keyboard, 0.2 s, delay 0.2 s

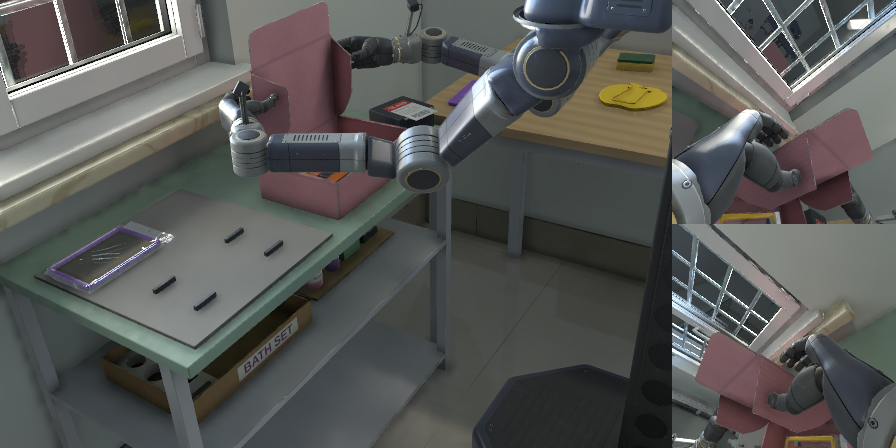R -32 513 1625, -68 0 -73, -73 0 68, 51, tips 15 14 125, 21 79 125, 4 79 125, -12 80 122, -27 82 109. L -194 514 1398, 46 0 89, 89 0 -46, 51, tips 15 -13 124, 21 -79 125, 4 -79 125, -12 -80 121, -27 -82 110. Base. Camera 747, -4 51 86, 100 7 0

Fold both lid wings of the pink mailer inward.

L> r1 x1
